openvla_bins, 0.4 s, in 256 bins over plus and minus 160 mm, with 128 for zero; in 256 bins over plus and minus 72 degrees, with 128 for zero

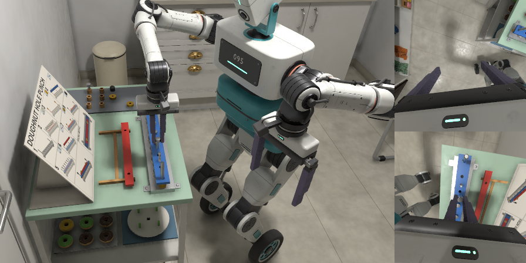R -132 23 1290, -6 76 64, -98 7 -18, 17. L 188 121 927, -6 77 64, -61 -53 59, 128. Base. Camera 972, 6 -77 -64

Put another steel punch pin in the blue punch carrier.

130 137 132 128 128 128 26 128 128 128 128 128 128 255 128 128 128
